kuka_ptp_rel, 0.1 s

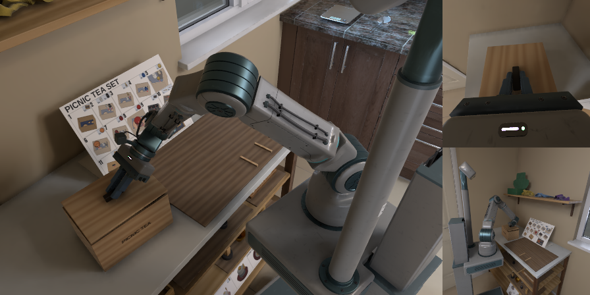R joints -67 43 -43 111 -77 -64 -136, 449 445 171, -1 79 -62, 99 7 7, 16. Torso joints 596. Base. Camera -226 583 892, 59 -44 -68, -62 -78 -3

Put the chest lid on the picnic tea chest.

PTP_REL {A1 -0.01, A2 0.12, A3 0.12, A4 0.00, A5 0.17, A6 0.05, A7 -0.09}
GRIP(0.0)
